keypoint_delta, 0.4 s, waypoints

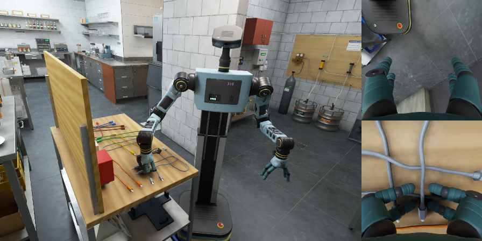R -151 697 889, 1 100 1, 57 0 -82, 20, tips 19 -18 109, 19 18 109, -19 18 109, -19 -19 109. L 582 705 911, 0 100 0, 100 0 -6, 112, tips 19 66 131, 19 -66 131, -19 -66 131, -19 66 131. Base. Camera 1540, 2 39 92, 100 -5 0

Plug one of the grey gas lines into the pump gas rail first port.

R501500498509501487491501515t500509500i500491500m500491500r500509500 Lt500500500r500500500 B500500500
